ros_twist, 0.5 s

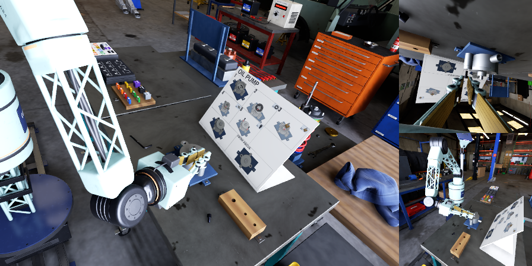R 595 -664 103, 90 33 -27, -34 94 0, 12. Base. Camera 197 -1081 631, 53 60 -61, 81 -56 16

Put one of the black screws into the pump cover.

twist: {linear: {x: 0.000, y: 0.000, z: -0.014}, angular: {x: 0.00, y: 0.00, z: 0.00}}
gripper: {position: 0.000}
cmd_vel: {linear: {x: 0.000, y: 0.000}, angular: {z: 0.000}}
